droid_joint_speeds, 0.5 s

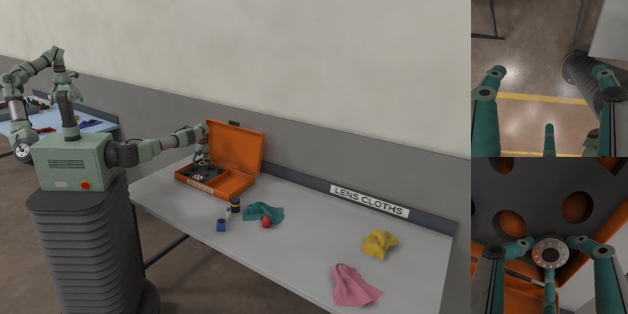R joints 85 40 -103 37 -106 91 95, 614 -475 42, 1 0 -100, 59 81 0, 55, tips 0 -34 146, 32 20 146, -30 18 146. L joints 142 29 -117 66 -104 140 -112, 493 252 494, 0 0 -100, 0 -100 0, 142, tips 0 82 147, 71 -41 147, -71 -41 147. Torso joints 368. Base. Camera -1206 -702 966, 90 1 -43, 1 -100 1

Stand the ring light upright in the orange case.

[0.00, 0.00, 0.00, 0.00, 0.00, 0.00, 0.00, 0.51, 0.000, -0.011, 0.000, 0.012, 0.004, 0.000, -0.016, 0.008, 0.000, 0.00, 0.00, 0.00, 0.00, 0.00, 0.00, 0.00, 0.00, 0.000, 0.000, 0.000, 0.000, 0.000, 0.000, 0.000, 0.000, 0.000, 0.000, 0.000, 0.000, 0.000]
